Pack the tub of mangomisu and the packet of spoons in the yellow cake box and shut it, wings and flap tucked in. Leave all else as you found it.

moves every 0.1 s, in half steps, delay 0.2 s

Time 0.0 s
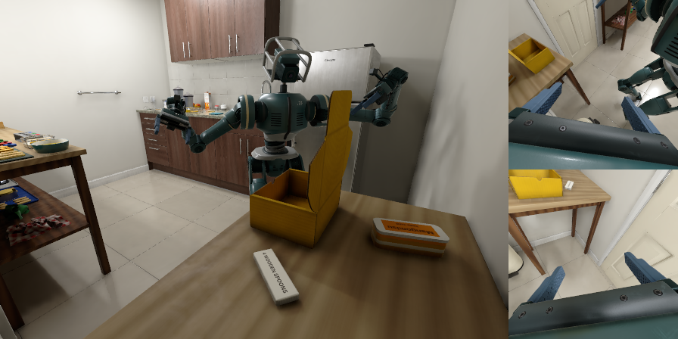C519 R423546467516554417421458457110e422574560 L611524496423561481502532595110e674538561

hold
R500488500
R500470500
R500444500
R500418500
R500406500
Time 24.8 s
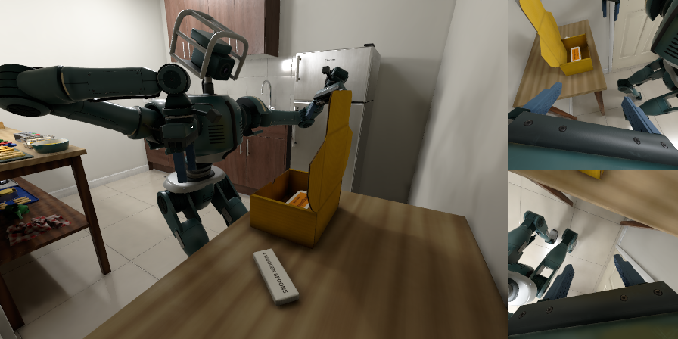C519 R462552379503600500500500400074e386503371 L564524462454561435439532573110e569538553

R537498460488526495500
R540498460489526494500
R537498460489526494500
R535498461489526494500
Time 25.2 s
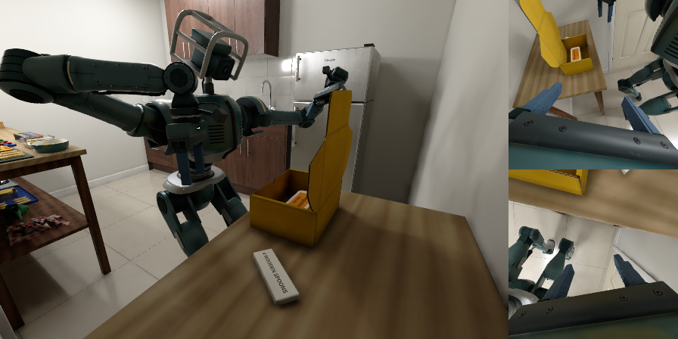C519 R468552373505600493485494401074e390495372 L564524462454561435439532573110e569538553

R537496460489526494500
R538498462489526491500
R538498462489524491500
R535500461489524491500
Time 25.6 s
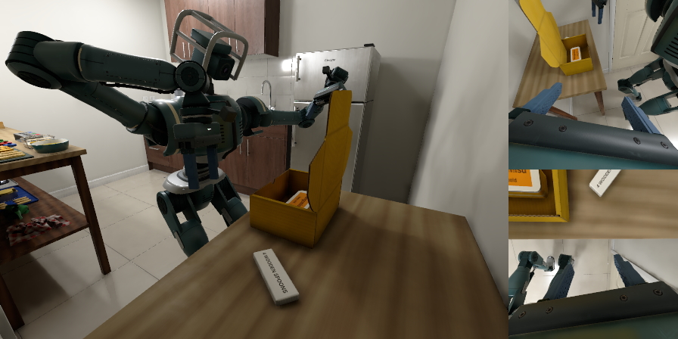C519 R476551364507599484465488407074e398488373 L564524462454561435439532573110e569538553

R537500460489526491500
R537500463491526489500
R538500464491524489500
R537502463490524488500e534494494
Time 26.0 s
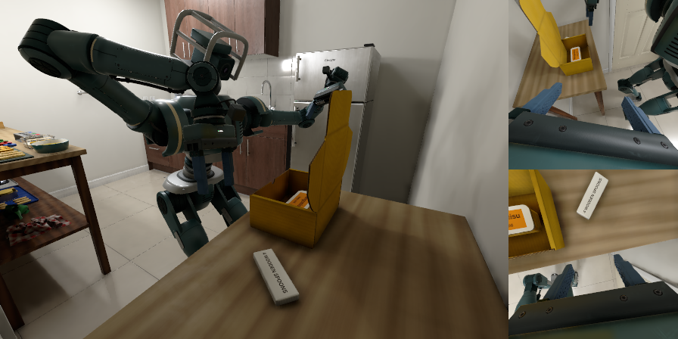C519 R485551356510596475447484416074e406483373 L564524462454561435439532573110e569538553

R537506463490524488500e532504488
R536508466490524488500e531510484
R536508469491524487500e530516479
R535510467490524485500e527518479
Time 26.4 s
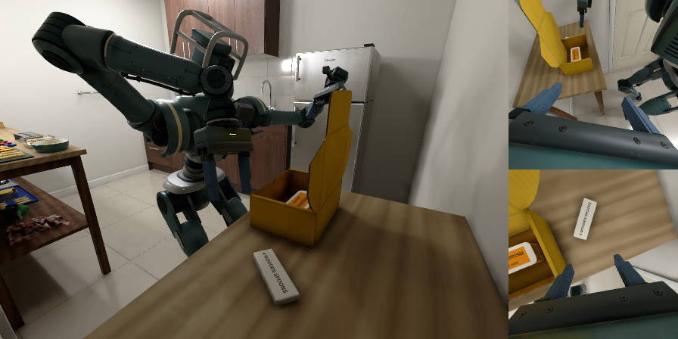C519 R493552349513593467432484429074e413481372 L564524462454561435439532573110e569538553

R533514468490524485500e528520481
R535516470491524484500e528522481
R533518471491524484500e527524479
R530522474491524484500e527526479
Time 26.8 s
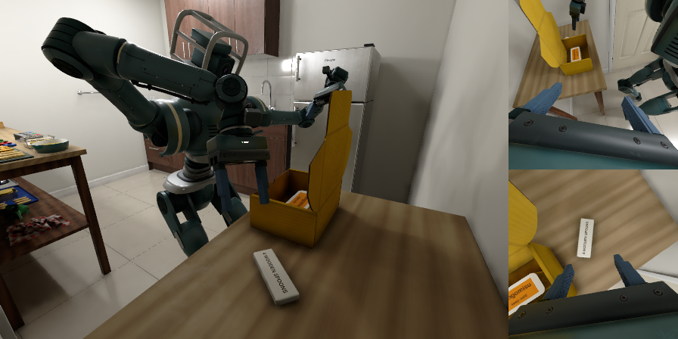C519 R501554342515589458419487443074e420485368 L564524462454561435439532573110e569538553

R527528476491524484500e528520486
R521530479491522484500
R514526485494518487500
R506514492496510493500
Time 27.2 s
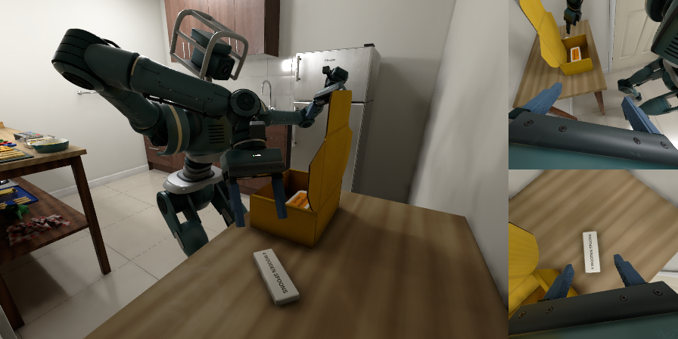C519 R507558337517585451410494458074e426490364 L564524462454561435439532573110e569538553

R503504497
hold
hold
R500516494500500500494
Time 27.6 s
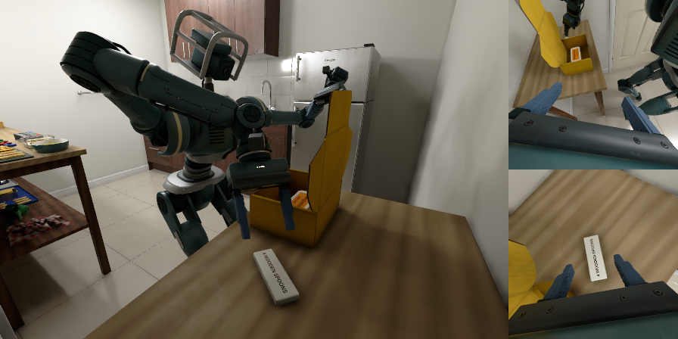C519 R510562334518582446405500468074e429491364 L564524462454561435439532573110e569538552

R503532485
R504546478
R507550475500500500484
R506544479
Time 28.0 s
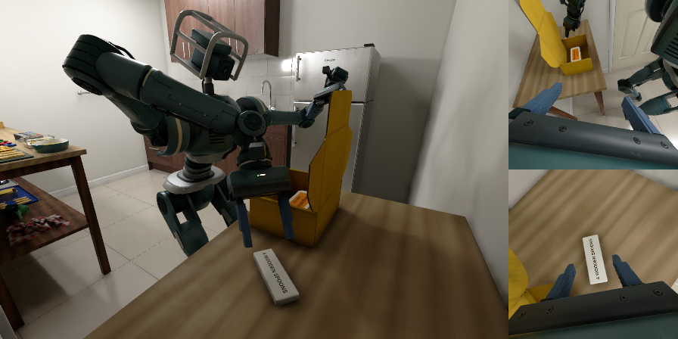C519 R510566333518582446405500468068e431492363 L564524462454561435439532573110e569538552

R504534483
R504526489
R503522492
R502512496
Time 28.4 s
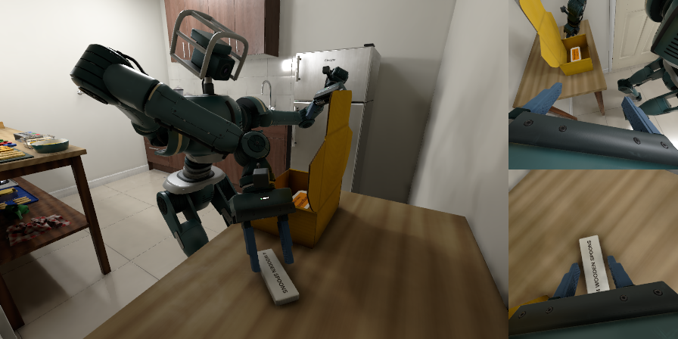C519 R512576328518582446405500468052e434496361 L564524462454561435439532573110e569538552

hold
R500500500
R500500500500500500484
hold
hold
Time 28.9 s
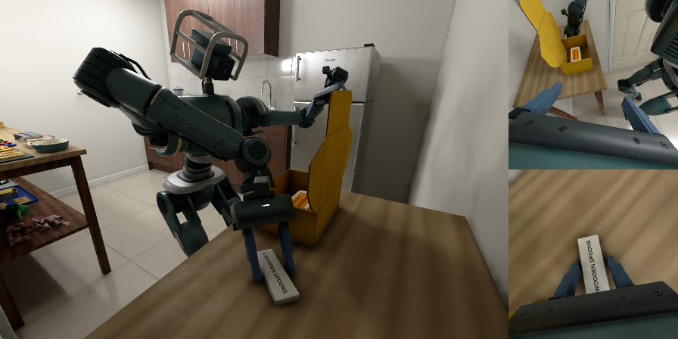C519 R512578327518582446405500468052e436498361 L564524462454561435439532573110e569538552

hold
hold
hold
R501484502503490503496 L499498490501498502460
R500470503507480508500 L500496479500498503460
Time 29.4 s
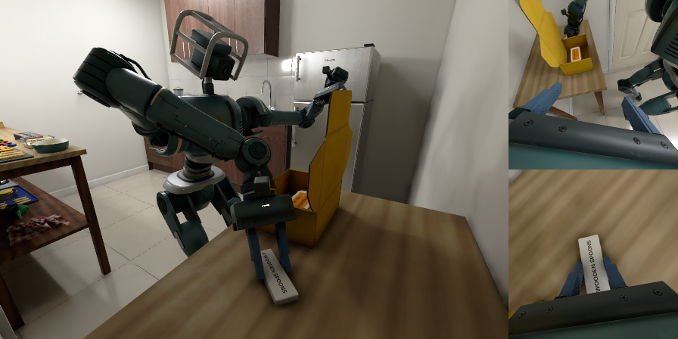C519 R512578327518582446405500468038e436498361 L564524462454561435439532573110e569538552

R498458507509474511500 L498496467501496504460
R498456510509470513500 L498494462501496504460
R498460513509468513500 L498494462501496504460
R496466514509468511500 L500494463500496506460
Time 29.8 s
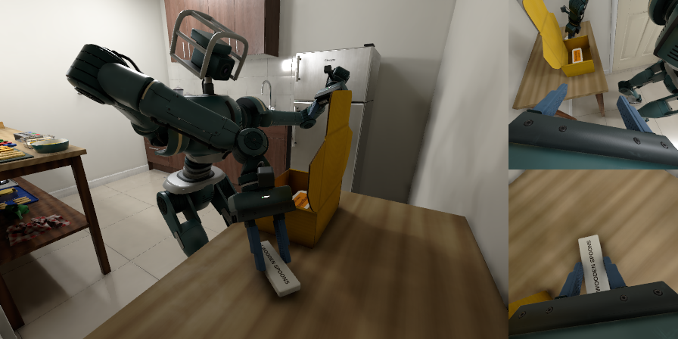C519 R512572328520585451410497457038e432496361 L564524458454560435437530572087e571539549

R496468517509468511500 L500494463500494506461
R496470517509466511500e476506497 L500494463502494506500
R497470521508466509500 L500494463502494506500
R496470522509466508500 L498494462501496504500
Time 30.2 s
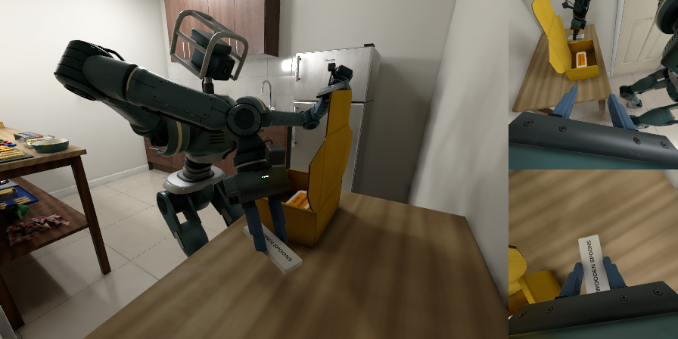C519 R511565331523590462423493436038e427494362 L563523450454559434434527570051e574539541

R497468524508466506500 L500496463501496504500
R498470523508466506500 L500494463501496504500
R497472524508466506500 L498494464500496506500
R498472525507466505500 L498494464500496506500
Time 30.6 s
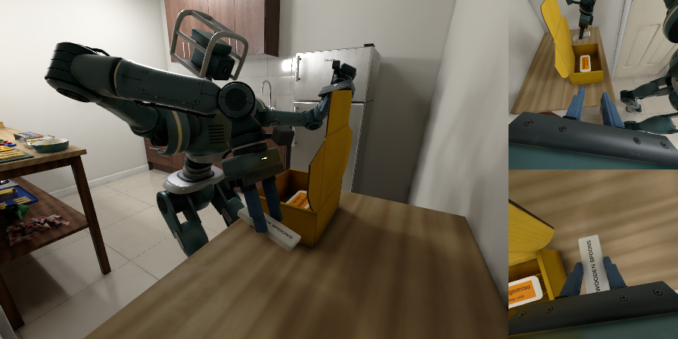C519 R510558336526593474443493418038e422495361 L564522442454558433431523568030e576538534

R501474528507464502500 L500494463501494504500
R504476529507464502500 L500494460502494506500
R505478527507464502500 L498494462502496506500
R506480529507464502500 L500494463501496504500
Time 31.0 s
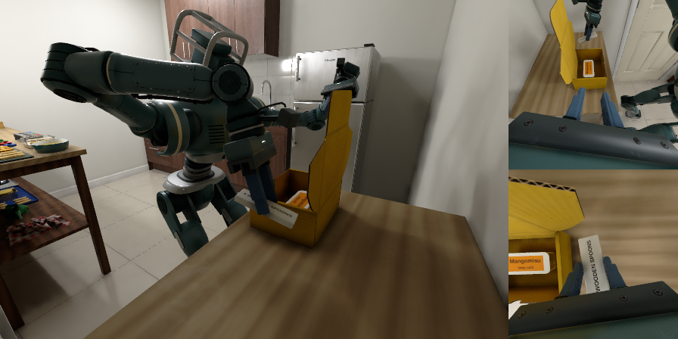C519 R510552341528595486466496406038e420495361 L563520434454557432428520566030e577537528

R508484530507466499500e505512493 L500494466500496506500
R511488531507466499500 L500496466500496506500
R512492529507464496500 L500494463501496504500
R515494532507464496500 L498494462501494504500
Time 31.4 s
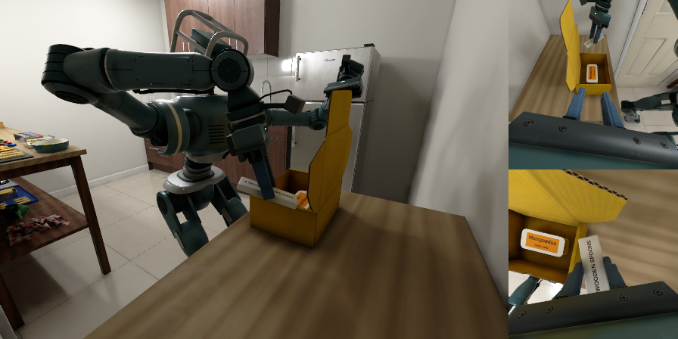C519 R511548347529596497489500401038e421497361 L563519427453556431425517564030e577536521

R516498534506464495500 L498494462502494506500
R518502532506466495500 L500496463501496507500
R519502531506466492500 L500494463500496506500
R519504531506466492500 L498494464501496504500
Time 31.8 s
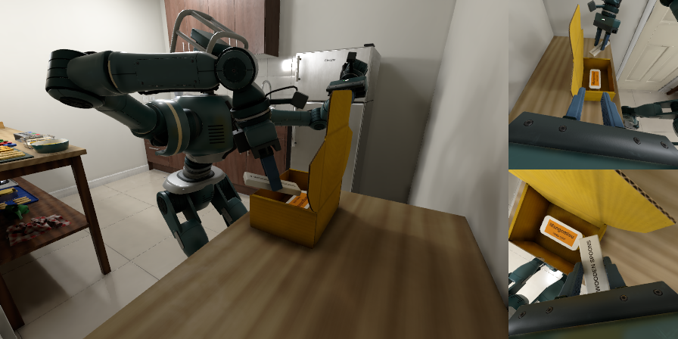C519 R513546354530595510515505401038e423498360 L563518419454554430423513562030e577534514

R520506533506466492500 L498494464501496504500
R522508534505466490500 L500494463502496506500
R523508533505466488500e521504497 L500494463501496507500
R525508532505466488500e523502499 L498494462500494506500
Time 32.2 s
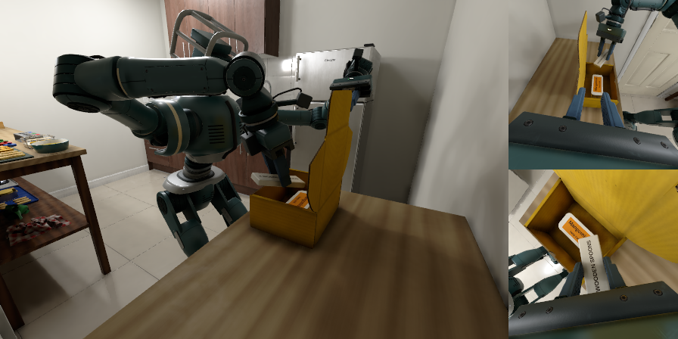C519 R518547362531592523543508410038e426500359 L563517410453553429420509560030e577533507

R526508530506468489500e524502500 L500496463501494504500
R526510530505468488500e526504499 L498494464501496504500
R528510529505468485500e524508497 L500494463500496506500
R528510529505468485500e528506499 L500494460501496507500
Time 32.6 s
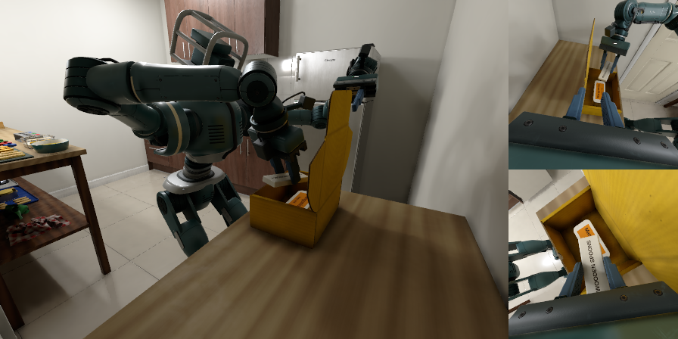C519 R523549369531588535565507424038e431501359 L563516402453552428418505557030e575531501

R527508525505472485500e530504501 L500496466502496506500
R523508520504478489500 L499496477
R510504512502488493500 L501496489
R504502505
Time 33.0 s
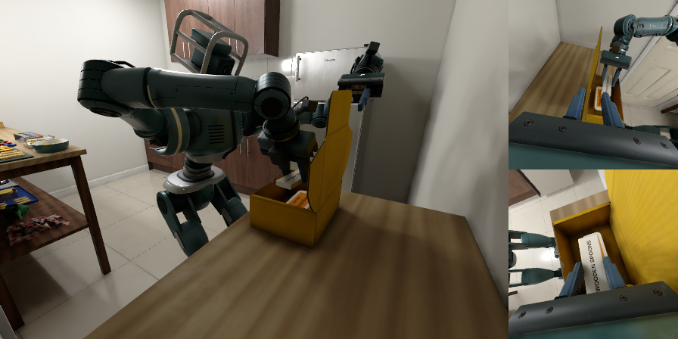C519 R529551375531583546581502441038e437502359 L563515394453550428416500555030e573529494

L500500500
hold
hold
hold
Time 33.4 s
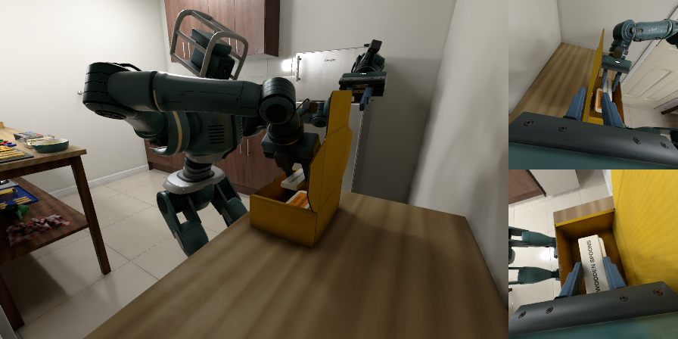C519 R530551376531582548584500446038e438503358 L563514393453550427416500554030e573528493

hold
L501500502
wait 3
R503514503
R507530508
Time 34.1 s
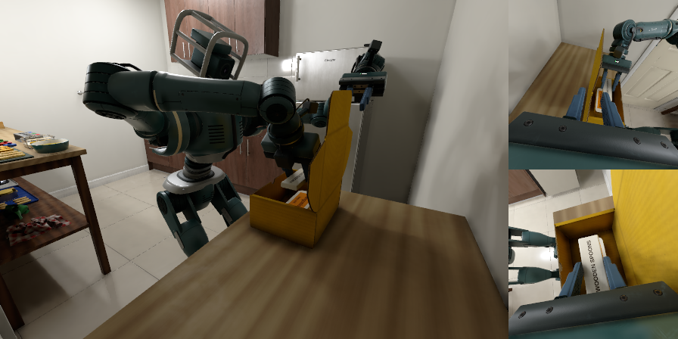C519 R530551376531582548584500446038e438503358 L563514393453550427416500554030e573528493

R509542511
R509546511e513506499
R507542508e513498502
R504532505
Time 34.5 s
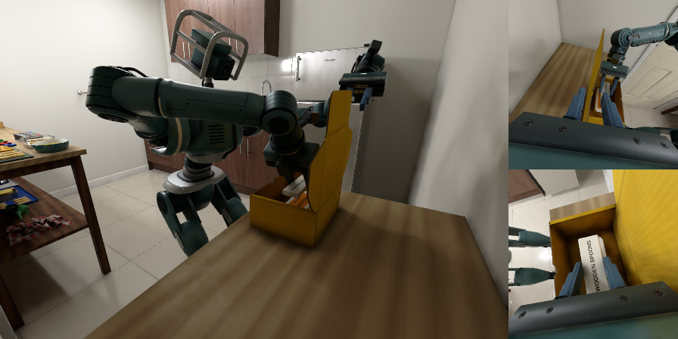C519 R532558378531582548584500446038e439505358 L563514393453550427416500554030e573528493

R501526502
R500524500500500500518
R500514500
hold
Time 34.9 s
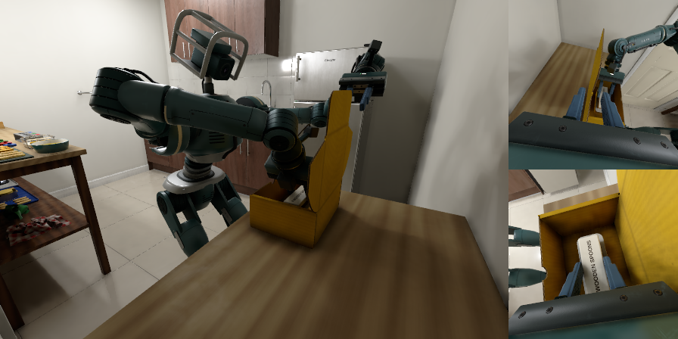C519 R532564379531582548584500446038e441505358 L563514393453550427416500554030e573528493

hold
R500500500
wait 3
R500484500 L491504487
R497470500500500500464 L481506472500500500492
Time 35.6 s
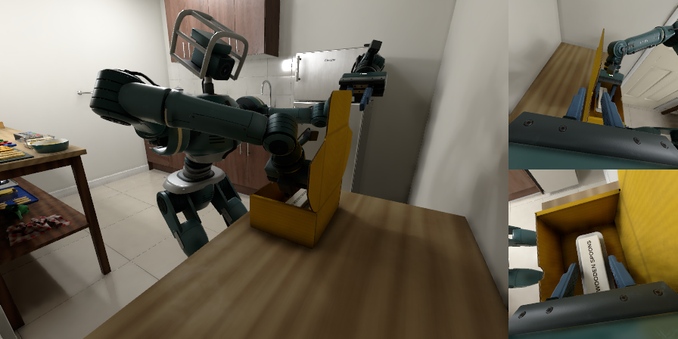C519 R532566379531582548584500446056e442506358 L563514393453550427416500554030e573528493

R483466496500510500500 L472504461
R467472489498520501500 L470500460500500500471
R454484487498526501500 L478500469
R450496488498528501500 L489500481
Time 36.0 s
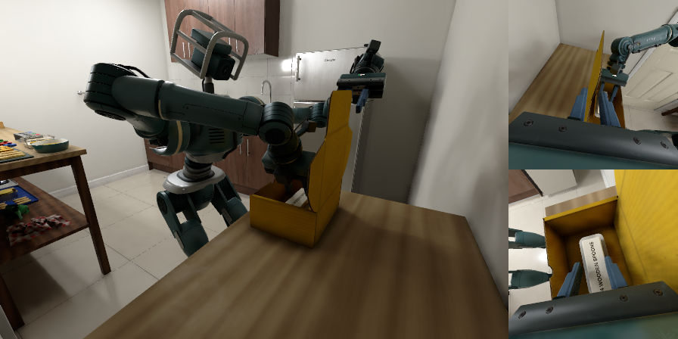C519 R530561378533582547581500442037e439504358 L559515387453550427416500554017e572528489

R455506494500522503500 L496500493
R462510499500514503500
R470514502500506500500 L498500501496500495500
R476514505 L497500503492500491500
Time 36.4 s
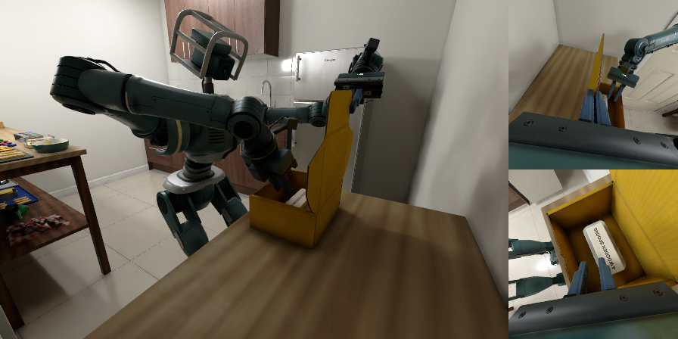C519 R520560376540583539570500428020e425501359 L557515383453551428416500554002e570527485

R485510505 L494500502486498481500
R496504501 L493502504481498472500
L492502507478500469500
L494502505477500467500
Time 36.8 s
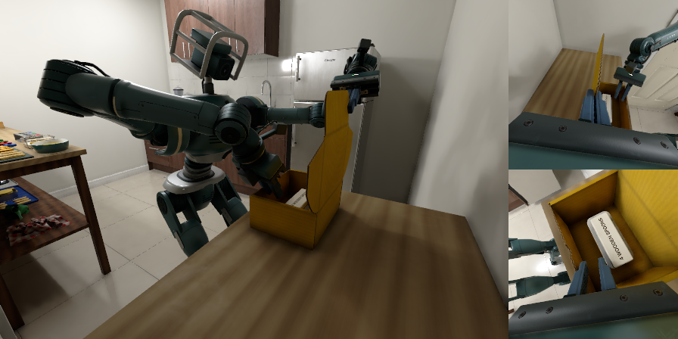C519 R516562377541583539569500427020e420502358 L556515383459550424417513554002e571528487

L494504505477500467500
L494504505477500467500
L494504505477500467500
L495506504477500467500
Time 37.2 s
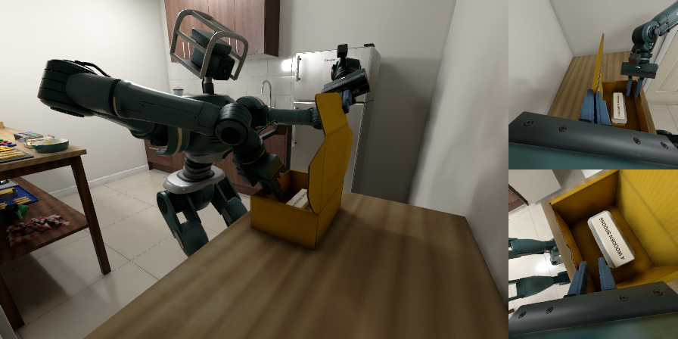C519 R516563376541583539569500427020e420502358 L554516385469547417422537550002e573530493

L495506504477500467500
L495506504478500466500
L493508504478500466500
L495508504480500467500
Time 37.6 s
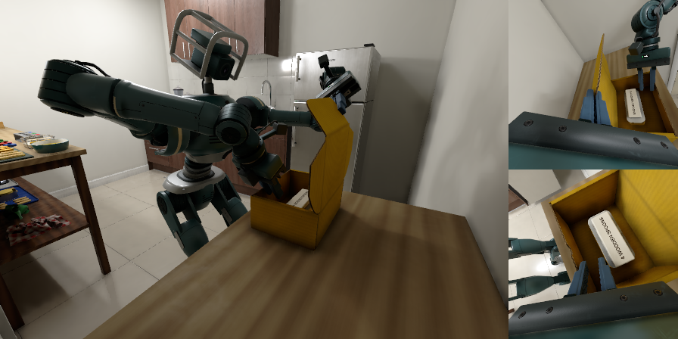C519 R516562376541583539569500427020e420502358 L553517386480539410434562542002e575534499

L495508504480500467500
L497508503478500466500
L497508503478500466500
L498508501478500466500
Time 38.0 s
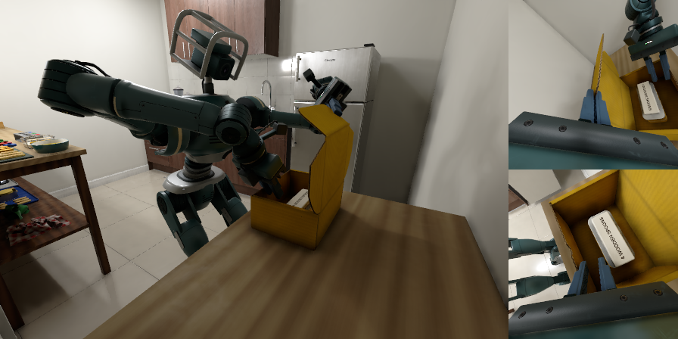C519 R516563376541583539569500427020e420502358 L551519387488527405454584530002e576537503

L498510501477500467500
L498510501477500467500
L498510501480498467500
L500510500478498466500
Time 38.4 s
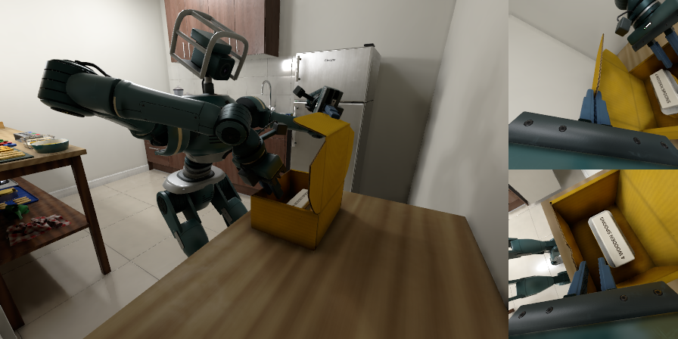C519 R516563376541583539569500427020e420502358 L550521387493514401477596515002e576543506

L502510499478500466500
L502510499477500467500
L502510499478498469500
L502510499480498467500e484548500
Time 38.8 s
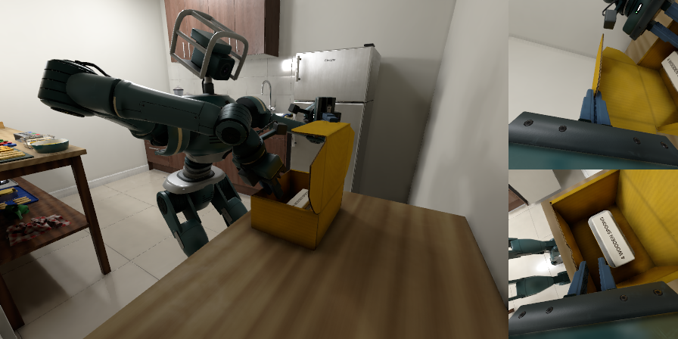C519 R516563376541583539569500427020e420502358 L550523387495500400501600500002e575550508

L502510499478500466500e480556499
L503510497478500466500e477556498
L505510496478500466500e479548497
L505508496479498470500
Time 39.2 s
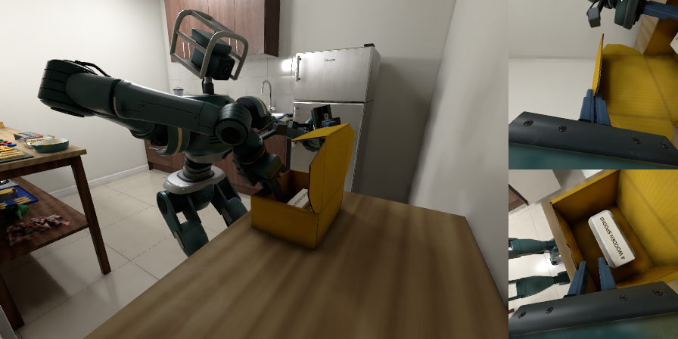C519 R516563376541583539569500427020e420502358 L550525387493487401521597486002e572559509

L503506497487498482500
hold
hold
hold
